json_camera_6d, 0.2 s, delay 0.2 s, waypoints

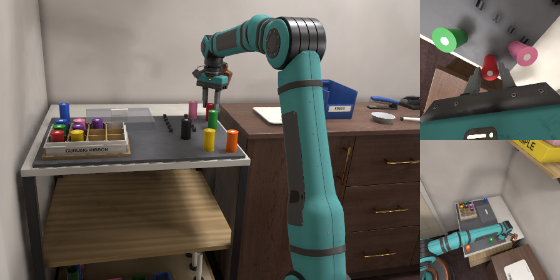R 2 -133 1504, -6 93 35, -86 -23 46, 38. Camera 481, 6 -93 -35
{"arm": {"position": [0.002, -0.133, 1.504], "rotation": [-0.514, 0.274, -0.813, -0.856, -0.231, 0.463], "gripper": 0.038}}

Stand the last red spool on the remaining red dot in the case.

{"arm": {"position": [0.003, -0.142, 1.500], "rotation": [-0.514, 0.275, -0.812, -0.856, -0.225, 0.465], "gripper": 0.028}}
